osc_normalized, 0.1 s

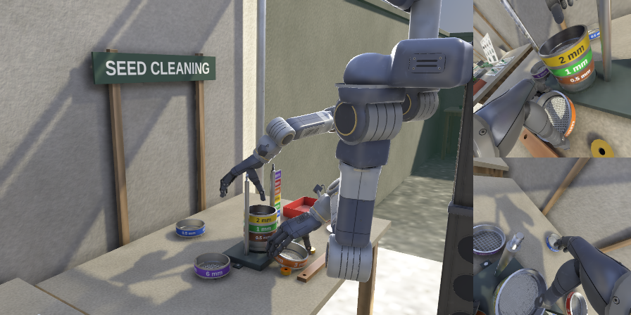R 517 -10 172, 0 0 -100, 96 28 0, 96, tips 15 -19 119, 21 112 120, 4 112 122, -13 113 118, -28 111 98. L 346 4 37, 20 -2 -98, -70 -70 -13, 96, tips 15 17 121, 21 -103 125, 4 -107 124, -12 -106 122, -28 -102 104. Base. Camera -150 999 561, 55 -81 -21, -83 -56 0

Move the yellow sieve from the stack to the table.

[-0.095, 0.000, -0.006, 0.007, 0.000, -0.005, -1.00, 0.000, 0.000, 0.000, 0.000, 0.000, 0.000, 0.000, 0.000, 0.000, 0.000, 0.000, 0.000, 0.000, 0.000, 0.000, 0.000, -0.002, 0.000, 0.000, 0.000, 0.000, -1.00, 0.000, 0.000, 0.000, 0.000, 0.000, 0.000, 0.000, 0.000, 0.000, 0.000, 0.000, 0.000, 0.000, 0.006, 0.002, 0.000, 0.000, 0.000]
